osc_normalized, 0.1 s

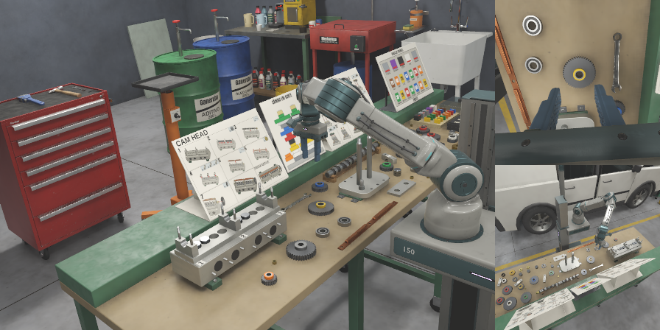R 35 -507 229, 1 0 -100, 0 -100 0, 42. Base. Camera 1292 493 906, -63 -66 -40, -69 71 -9

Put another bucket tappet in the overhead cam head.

[-0.177, 0.035, 0.013, 0.000, 0.000, 0.000, 0.24, 0.000, 0.000, 0.000]
